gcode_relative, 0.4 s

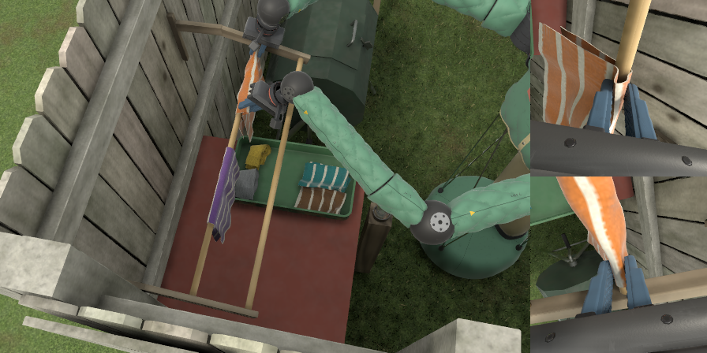R 959 -361 582, 30 -13 -95, 86 -39 33, 15. L 1031 -177 575, 69 -31 -65, 60 -26 76, 15. Base. Camera 1044 626 1820, -2 -42 -91, -97 21 -8

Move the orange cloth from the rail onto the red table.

T1 G91 G1 X-1.0 Y0.9 Z6.9 A0.0 B0.0 C0.0 S10.1
T2 G91 G1 X-4.4 Y2.0 Z4.0 A0.0 B0.0 C0.0 S9.4
